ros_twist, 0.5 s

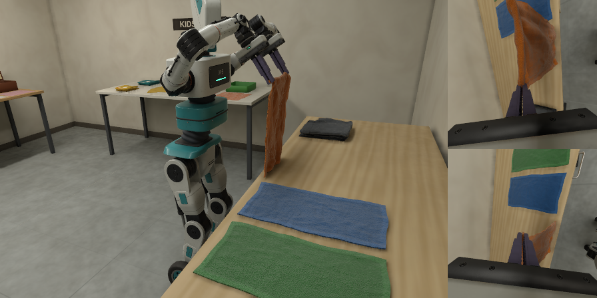R 430 -107 1232, 55 2 -84, -84 -2 -55, 5. L 423 121 1232, 54 1 -84, -84 -3 -54, 4. Base. Camera 847 -1324 1436, -43 83 -36, 89 45 -3

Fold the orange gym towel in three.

right_twist: {linear: {x: 0.053, y: 0.002, z: -0.073}, angular: {x: 0.00, y: 0.12, z: 0.00}}
right_gripper: {position: 0.000}
left_twist: {linear: {x: 0.053, y: 0.002, z: -0.074}, angular: {x: -0.01, y: 0.13, z: 0.00}}
left_gripper: {position: 0.000}
cmd_vel: {linear: {x: 0.000, y: 0.000}, angular: {z: 0.000}}
